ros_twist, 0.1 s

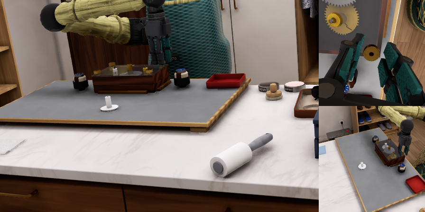R 650 75 124, 1 0 -100, -93 36 -1, 36. Camera 2530 615 540, -91 -28 -29, -25 96 -13

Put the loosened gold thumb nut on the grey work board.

twist: {linear: {x: 0.000, y: 0.002, z: -0.006}, angular: {x: -0.01, y: 0.01, z: -0.09}}
gripper: {position: 0.036}
